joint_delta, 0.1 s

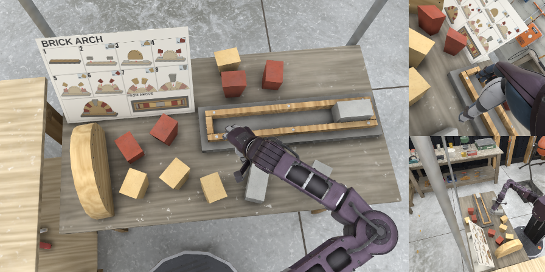R joints 107 84 -107 121 75 -56 29, 445 -302 904, -1 0 -100, 97 23 -1, 76, tips 13 -5 105, 18 83 105, 3 83 105, -11 84 103, -23 84 88. Torso joints 567. Base. Camera 201 -124 1873, 30 -11 -95, -34 -94 0

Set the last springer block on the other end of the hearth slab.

R502517504504526504452499t500500500i500500500m500500500r500500500l500500500 B500500500
